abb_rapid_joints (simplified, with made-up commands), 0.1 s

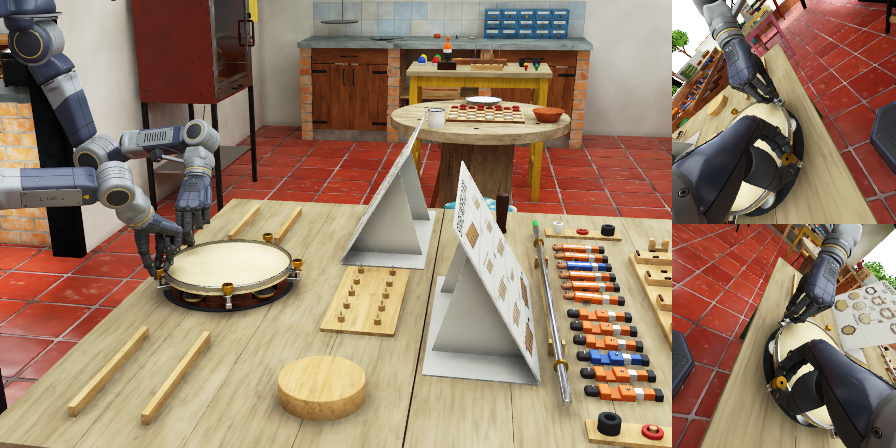R joints 46 48 -86 79 77 -60 -52, 477 -95 69, -1 -1 -100, 24 97 -1, 13, tips 14 32 124, 24 60 125, 6 61 125, -9 41 57, -21 41 52. L joints 11 25 -19 76 44 -89 -72, 478 83 69, 0 0 -100, -13 99 0, 14, tips 18 -31 124, 24 -60 125, 6 -60 124, -10 -41 57, -21 -41 52. Torso joints 708. Base. Camera 1114 -1415 654, -18 93 -33, 98 19 -1
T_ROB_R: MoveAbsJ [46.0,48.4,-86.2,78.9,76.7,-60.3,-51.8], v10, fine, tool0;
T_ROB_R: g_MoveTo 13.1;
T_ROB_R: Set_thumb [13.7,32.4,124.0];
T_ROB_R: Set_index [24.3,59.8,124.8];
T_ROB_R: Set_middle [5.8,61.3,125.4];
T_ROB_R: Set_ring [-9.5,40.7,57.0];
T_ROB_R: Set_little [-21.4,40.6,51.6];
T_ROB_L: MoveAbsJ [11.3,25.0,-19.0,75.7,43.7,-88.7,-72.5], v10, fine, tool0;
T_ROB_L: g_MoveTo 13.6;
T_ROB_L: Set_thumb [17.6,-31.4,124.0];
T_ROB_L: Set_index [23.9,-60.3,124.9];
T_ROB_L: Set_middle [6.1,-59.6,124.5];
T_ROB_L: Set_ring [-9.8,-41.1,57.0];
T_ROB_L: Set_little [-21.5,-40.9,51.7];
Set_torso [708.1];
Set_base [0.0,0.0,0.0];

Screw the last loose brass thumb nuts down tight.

T_ROB_R: MoveAbsJ [53.3,42.8,-91.2,89.5,53.5,-53.3,-18.4], v500, fine, tool0;
T_ROB_R: g_MoveTo 0.2;
T_ROB_R: Set_thumb [17.0,49.8,118.2];
T_ROB_R: Set_index [22.5,51.4,122.1];
T_ROB_R: Set_middle [6.0,50.7,121.6];
T_ROB_R: Set_ring [-10.5,41.7,56.1];
T_ROB_R: Set_little [-21.4,41.6,50.7];
T_ROB_L: MoveAbsJ [9.8,34.2,-22.4,63.3,49.7,-97.6,-90.8], v500, fine, tool0;
T_ROB_L: g_MoveTo 0.1;
T_ROB_L: Set_thumb [16.1,-49.4,117.7];
T_ROB_L: Set_index [22.3,-52.0,122.0];
T_ROB_L: Set_middle [5.9,-51.8,120.8];
T_ROB_L: Set_ring [-9.9,-41.1,56.9];
T_ROB_L: Set_little [-21.4,-41.7,51.1];
Set_base [-0.1,-0.1,0.0];
